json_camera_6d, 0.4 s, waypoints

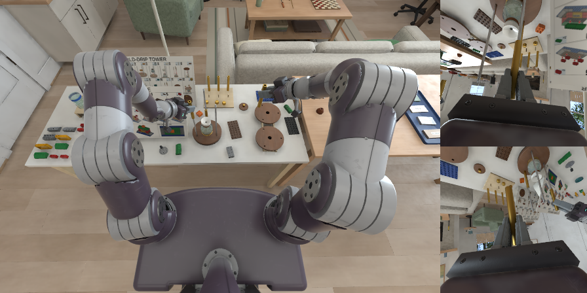R 174 -217 712, -55 -17 82, -70 63 -34, 15. L -137 -180 814, 47 -24 85, -79 -54 28, 15. Base. Head 0 62. Camera 1625, 0 -47 -88
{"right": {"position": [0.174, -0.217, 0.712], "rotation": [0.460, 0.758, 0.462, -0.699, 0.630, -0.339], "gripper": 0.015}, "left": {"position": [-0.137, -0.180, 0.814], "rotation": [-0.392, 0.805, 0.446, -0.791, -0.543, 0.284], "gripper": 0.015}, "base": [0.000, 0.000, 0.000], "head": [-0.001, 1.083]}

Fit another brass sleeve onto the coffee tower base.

{"right": {"position": [0.174, -0.217, 0.711], "rotation": [0.460, 0.758, 0.463, -0.699, 0.631, -0.338], "gripper": 0.009}, "left": {"position": [-0.137, -0.124, 0.917], "rotation": [-0.393, 0.806, 0.444, -0.792, -0.541, 0.281], "gripper": 0.009}, "base": [0.000, 0.000, 0.000], "head": [-0.001, 1.083]}
